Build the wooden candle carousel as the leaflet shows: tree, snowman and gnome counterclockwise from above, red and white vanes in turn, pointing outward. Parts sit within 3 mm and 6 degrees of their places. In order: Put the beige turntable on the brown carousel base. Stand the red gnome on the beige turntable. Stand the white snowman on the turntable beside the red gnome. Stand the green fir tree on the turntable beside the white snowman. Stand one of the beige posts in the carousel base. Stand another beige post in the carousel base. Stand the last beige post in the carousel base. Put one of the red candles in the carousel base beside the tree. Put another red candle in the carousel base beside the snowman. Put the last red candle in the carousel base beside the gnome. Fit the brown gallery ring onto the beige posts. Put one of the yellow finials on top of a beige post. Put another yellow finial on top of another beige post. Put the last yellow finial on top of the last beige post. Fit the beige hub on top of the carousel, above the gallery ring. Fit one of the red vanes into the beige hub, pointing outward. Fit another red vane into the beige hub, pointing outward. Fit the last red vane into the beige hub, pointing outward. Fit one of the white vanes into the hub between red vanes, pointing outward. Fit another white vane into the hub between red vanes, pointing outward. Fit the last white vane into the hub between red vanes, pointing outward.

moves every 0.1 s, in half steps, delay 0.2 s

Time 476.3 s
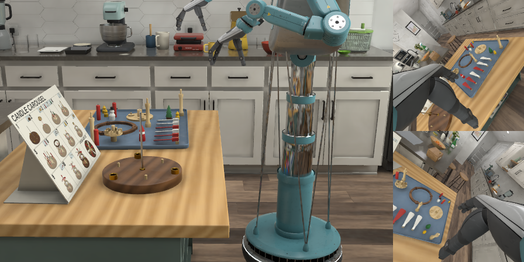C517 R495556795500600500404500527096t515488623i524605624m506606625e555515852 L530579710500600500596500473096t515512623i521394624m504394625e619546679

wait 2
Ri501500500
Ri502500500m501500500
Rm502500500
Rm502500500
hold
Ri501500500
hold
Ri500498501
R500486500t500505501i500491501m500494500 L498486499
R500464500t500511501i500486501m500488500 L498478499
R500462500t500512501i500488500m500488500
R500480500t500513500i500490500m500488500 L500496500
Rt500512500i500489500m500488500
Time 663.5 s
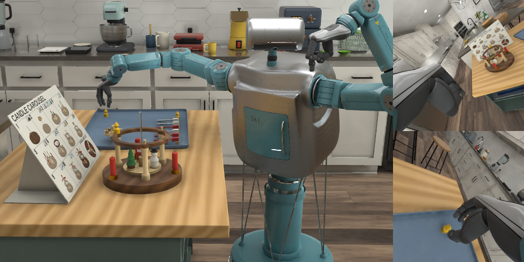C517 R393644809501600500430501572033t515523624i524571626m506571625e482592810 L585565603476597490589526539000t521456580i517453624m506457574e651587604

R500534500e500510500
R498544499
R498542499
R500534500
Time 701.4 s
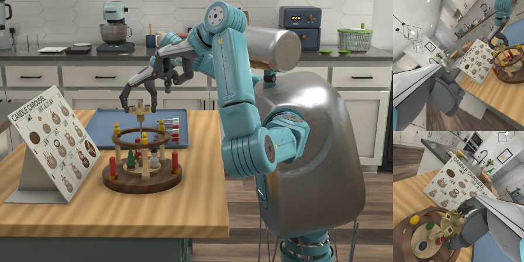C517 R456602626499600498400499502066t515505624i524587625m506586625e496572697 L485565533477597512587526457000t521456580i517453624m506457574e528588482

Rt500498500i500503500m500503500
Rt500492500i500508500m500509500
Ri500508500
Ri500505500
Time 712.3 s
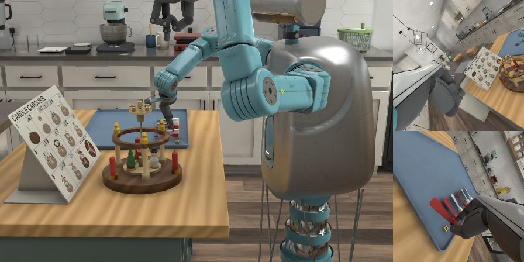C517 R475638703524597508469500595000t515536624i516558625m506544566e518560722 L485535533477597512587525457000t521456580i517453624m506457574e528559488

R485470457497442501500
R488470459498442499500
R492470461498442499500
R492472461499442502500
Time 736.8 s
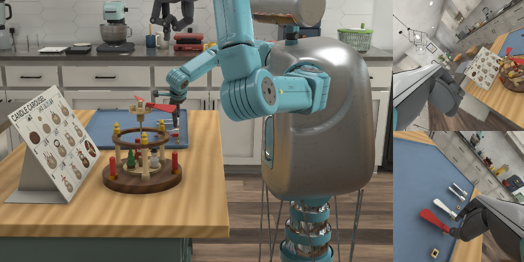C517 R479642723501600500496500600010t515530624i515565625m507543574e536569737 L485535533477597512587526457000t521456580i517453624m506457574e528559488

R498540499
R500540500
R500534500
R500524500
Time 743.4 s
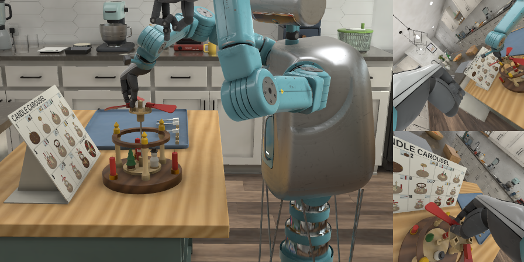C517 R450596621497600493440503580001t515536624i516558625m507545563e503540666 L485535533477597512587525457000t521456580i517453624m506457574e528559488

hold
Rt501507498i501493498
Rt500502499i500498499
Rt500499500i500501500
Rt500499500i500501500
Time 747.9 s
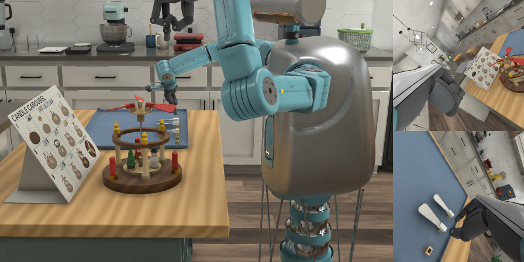C517 R476641765526596501496500600009t515530624i515564625m506544574e534569735 L485535533477597512587525457000t521456580i517453624m506457574e528559488

hold
R499516497t500497500i500503500
R500534496
R499542497
R500542500
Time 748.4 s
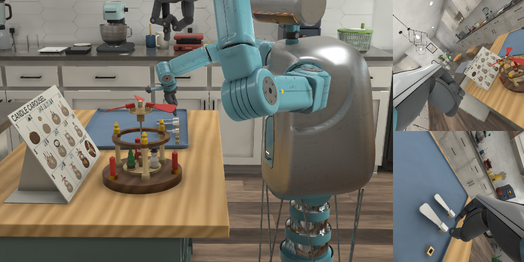C517 R476644765526597501496500600011t515528624i515565625m506544574e533570735 L485535533477597512587526457000t521456580i517453624m506457574e528559488

R501534498
R501524498
R500512500
hold
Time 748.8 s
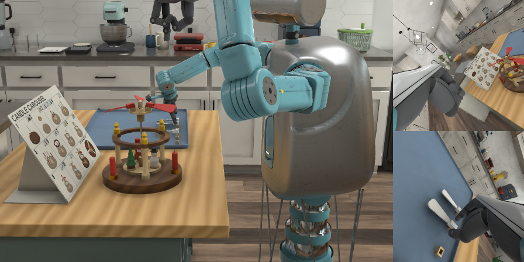C517 R477651765526597501496500600013t515527624i515567625m506544574e531573733 L485535533477597512587525457000t521456580i517453624m506457574e528559488

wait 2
Rt500505500i500496500
hold
Rt500505500i500496500
Rt500504500i500496500
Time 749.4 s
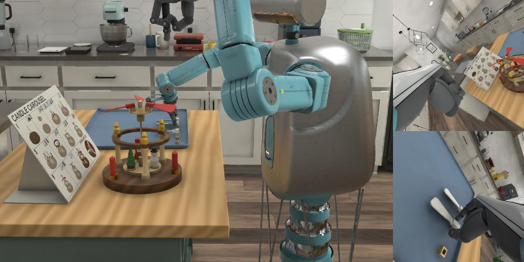C517 R476653765526597501496500600010t515529624i515565625m506544574e531574733 L485535533477597512587526457000t521456580i517453624m506457574e528559488

Rt500504500i500496500
Rt500504500i500495500
Rt500504500i501495500
Rt500502500i500500499
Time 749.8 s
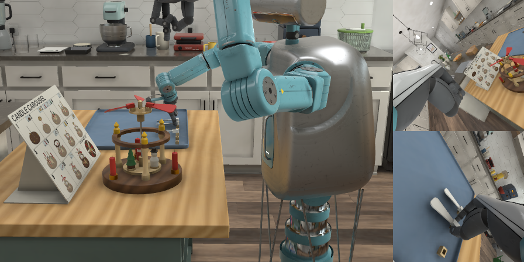C517 R477653765526597501496500600004t515534624i515561625m506544574e531574733 L485535533477597512587525457000t521456580i517453624m506457574e528559488

Rt501503499i501496499
Rt501507497i501492497m500500497
Rt501509497i502489497
Rm500500497
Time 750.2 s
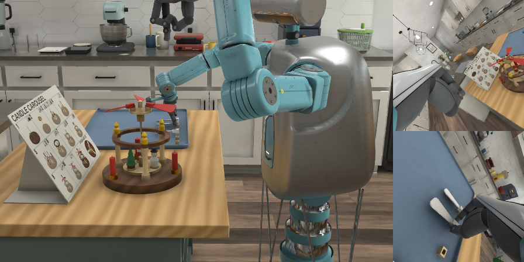C517 R477653765526597501496500600001t515536624i516559626m506544574e531574733 L485535533477597512587525457000t521456580i517453624m506457574e528559488

R498488499t501509497m500500497
R498464499m500500497
R497444485499492502500m500500497
R492434457499476502500m500500497
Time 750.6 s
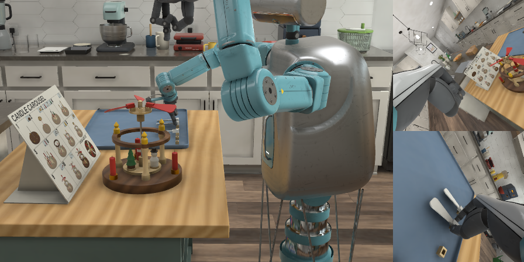C517 R477652765526597501496500600000t515536624i516558625m506544570e531573733 L485535533477597512587525457000t521456580i517453624m506457574e528559488

R489434434500460500500e531466518
R486440419500450500500m500500497e531468515
R485448416500444500500
R486454419498442499500m500500497
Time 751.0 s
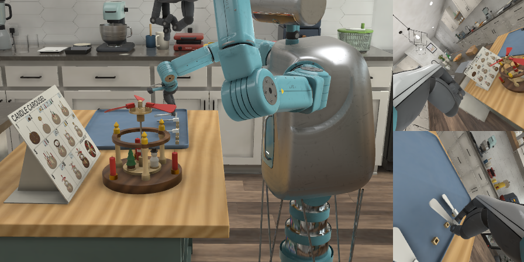C517 R474637755524597507475500597000t515536624i516558625m507544567e539565738 L485535533477597512587525457000t521456580i517453624m506457574e528559488

R487458421498442499500
R487460424498442499500
R487462429497442501500
R490464432497442501500
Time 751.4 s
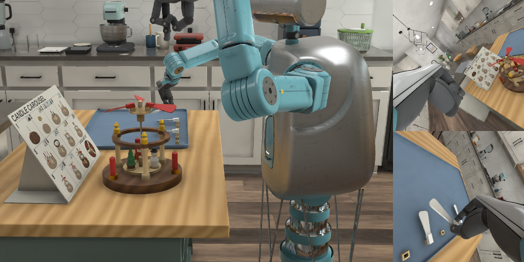C517 R472628738519597516437500577000t515536624i516558625m507544563e544563740 L485535533477597512587525457000t521456580i517453624m506457574e528559488

R489464434500440500500
R491466435500442500500e515492506
R490466437497442501500e513490505
R491466438497442501500e512494502
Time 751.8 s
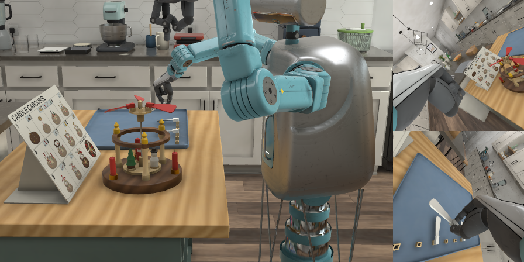C517 R469620723510597523410500543000t515536624i516558625m507544563e548562741 L485535533477597512587525457000t521456580i517453624m506457574e528559488

R490466440498442499500e511494501
R490466440498442499500e504492500
R490468440498440499500e503492499
R492468441498440499500e498492499
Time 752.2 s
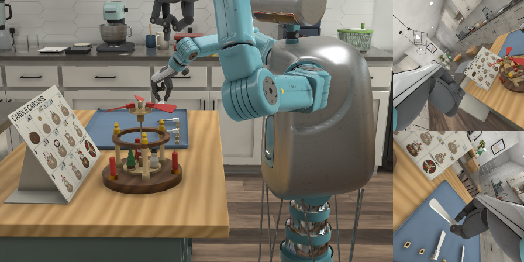C517 R467612710500597524400500501000t515536624i516558625m507544563e550561742 L485535533477597512587526457000t521456580i517453624m506457574e528559488

R491468442498442499500e493488496
R493466443498442499500
R494468442498442499500
R494468442498440499500
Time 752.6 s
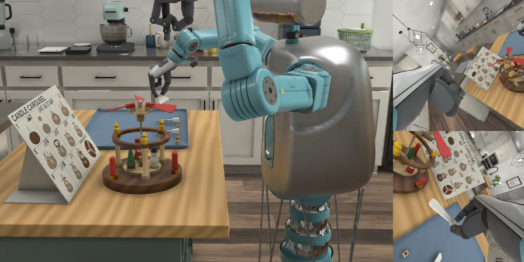C517 R465606699492597522407500463000t515536624i516558625m507544563e549559741 L485535533477597512587525457000t521456580i517453624m506457574e528559488

R494468442500440500500
R495466440500442500500
R496466438498442499500
R496466438498440499500e457478474
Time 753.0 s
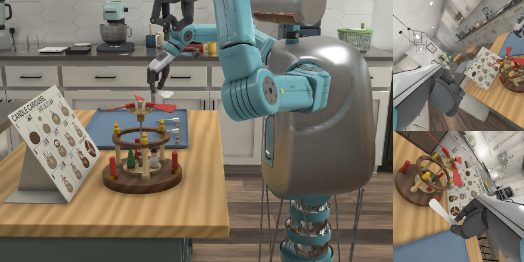C517 R463598684483597515435500424000t515536624i516558625m507544563e542555738 L485535533477597512587525457000t521456580i517453624m506457574e528559488

R496466438500440500500
R497462436500442500500
R499464433499442497500
R500462431501440498500
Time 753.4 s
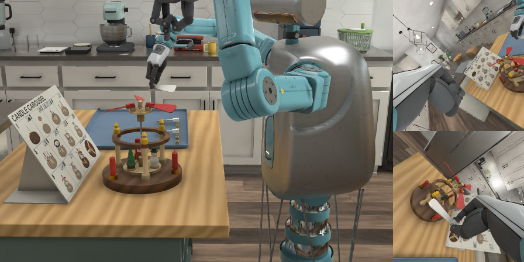C517 R463590670479597506474500403000t515536624i516558625m507544563e532551731 L485535533477597512587525457000t521456580i517453624m506457574e528559488

R501462429500440500500
R501460425500442500500
R500462418500442500500e438478422
R502464407501442498500e439478408
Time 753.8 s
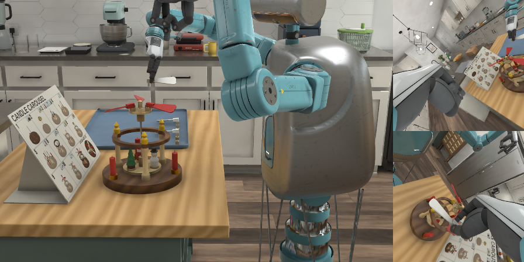C517 R463583657479598498512501401000t515536624i516558625m507544563e522550723 L485535533477597512587525457000t521456580i517453624m506457574e528559488

R501484411501448498500t502508497i501490496m500501499e447488411
R503518426500460500500
R500546452500474500500
R498558478
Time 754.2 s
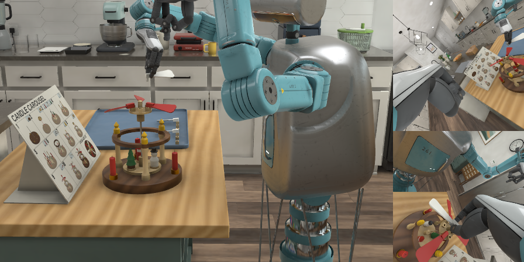C517 R464577636483598489555500416001t516536624i516558625m507545563e508547701 L485535532477597512587526457000t521456580i517453624m506457574e528559488

R500556496
R501544503
R501526503
R500512500
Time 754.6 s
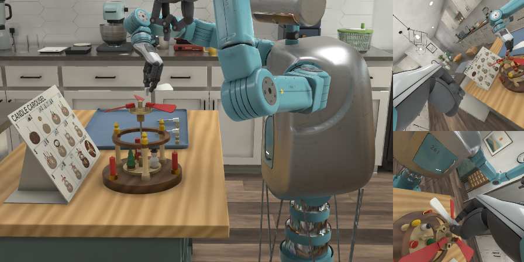C517 R464587631484598488561500421001t516535624i516557625m507545562e506551700 L485535533477597512587525457000t521456580i517453624m506457574e528559488

hold
R500500500
hold
R499500502498498499500
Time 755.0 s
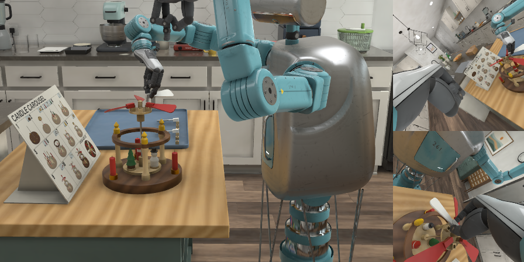C517 R464591632483598488561500421001t516535624i516557625m507545562e506553701 L485535533477597512587526457000t521456580i517453624m506457574e528559488

R499504502497494498500
R500508500495494497500
R500510500
R502512501e501500503
R502512501
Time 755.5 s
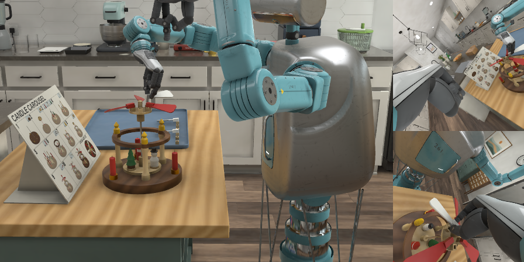C517 R464592632485598485563498423001t516535624i516557625m507545562e505555701 L485535533477597512587525457000t521456580i517453624m506457574e528559488

R500510500
R500512500
R500512500
R500512500
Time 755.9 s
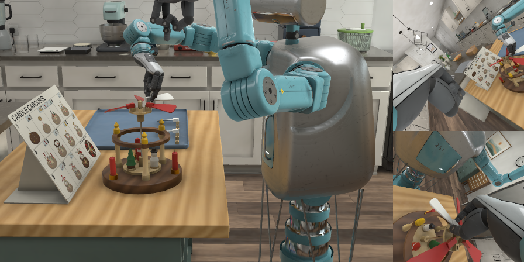C517 R464594632485598485563497423001t516535624i516557625m507545562e505556701 L485535533477597512587526457000t521456580i517453624m506457574e528559488

R500508500t500510497i501492497
R500504500
hold
hold
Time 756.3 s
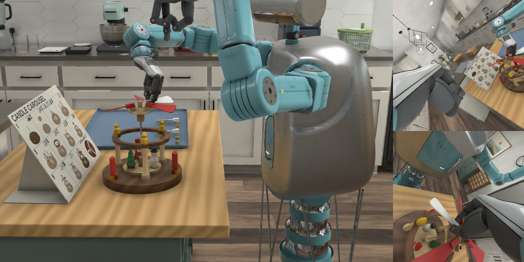C517 R464596632485598484563497423001t516535624i516558625m507545562e505557702 L485535533477597512587525457000t521456580i517453624m506457574e528559488

Rt500507498i501493498
Rt500502499i500498499
Rt500499500i500501500
Rt500499500i500501500
Rt500498500i500502500
Rt500498500i500502500
Rt500498500
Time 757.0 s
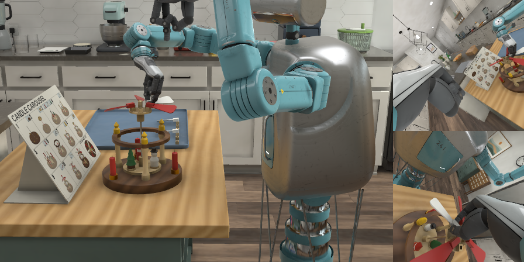C517 R464597632485598485563497423004t516534624i516560625m507545562e505557702 L485535533477597512587525457000t521456580i517453624m506457574e528559488

Rt500498500i499502500m500499503
R500496500t500498500i500502500m500499504
R500476500i500502500m500499508
R501452503t500498500
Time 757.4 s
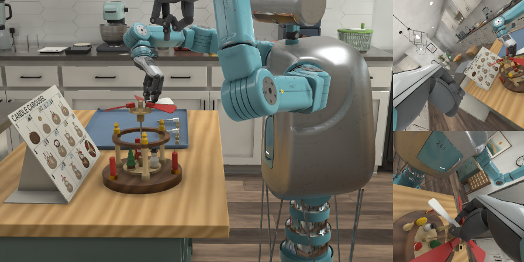C517 R464597632485598485563497423007t515532624i515562625m507544564e505557702 L485535533477597512587525457000t521456580i517453624m506457574e528559488

R502438522501510498500m500500503
R505442549501522498500t500499501m500500502e527470538
R509476578501538498500m500500502e551480577
R509510599501552498500
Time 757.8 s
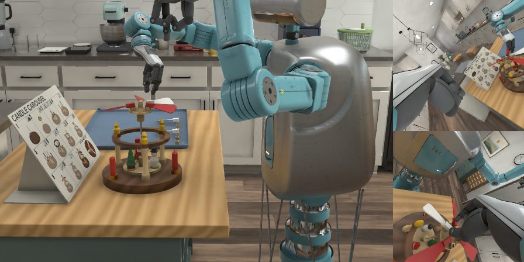C517 R464586635485598486559497420009t515530624i516564625m507544570e506553702 L485535532477597512587526457000t521456580i517453624m506457574e528559488

R510528602502560497500i499501500m499500502
R510530593502562497500m499500502
R509530586502560497500e576512570
R507530582502560497500m500500501e573506557
